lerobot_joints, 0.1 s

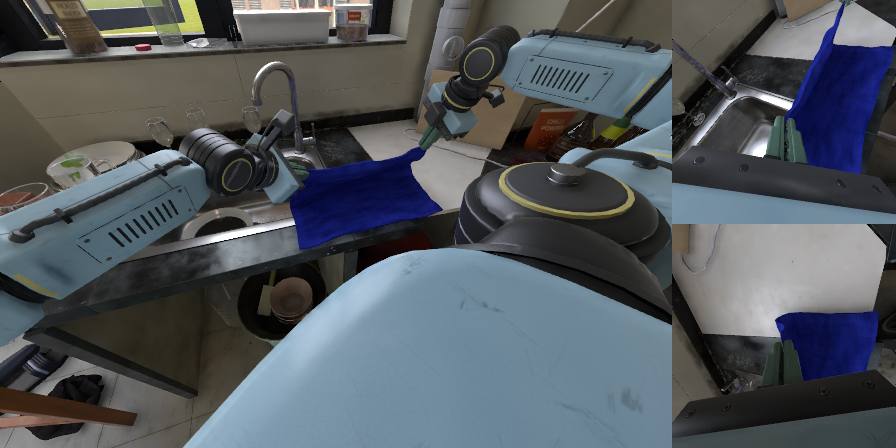R joints 79 126 -76 116 88 -70 -66, 218 -636 832, 35 -22 -91, -78 48 -41, 3. L joints 85 -19 -89 69 74 -35 -24, 383 -362 825, 13 -82 -56, -85 19 -49, 3. Torso joints 71. Camera 69 -65 1105, 42 -56 -71, -80 -60 0
{"right_j1.pos": 79.2, "right_j2.pos": 126.3, "right_j3.pos": -75.9, "right_j4.pos": 116.4, "right_j5.pos": 88.3, "right_j6.pos": -69.9, "right_j7.pos": -65.9, "right_grip.pos": 2, "left_j1.pos": 84.7, "left_j2.pos": -19.2, "left_j3.pos": -89.5, "left_j4.pos": 68.5, "left_j5.pos": 74.2, "left_j6.pos": -34.8, "left_j7.pos": -23.6, "left_grip.pos": 2, "t1.pos": 71.1}

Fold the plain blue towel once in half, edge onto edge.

{"right_j1.pos": 79.0, "right_j2.pos": 128.5, "right_j3.pos": -80.2, "right_j4.pos": 119.1, "right_j5.pos": 88.5, "right_j6.pos": -69.1, "right_j7.pos": -65.8, "right_grip.pos": 2, "left_j1.pos": 85.0, "left_j2.pos": -19.3, "left_j3.pos": -91.3, "left_j4.pos": 70.2, "left_j5.pos": 78.8, "left_j6.pos": -40.0, "left_j7.pos": -24.3, "left_grip.pos": 1, "t1.pos": 73.4}
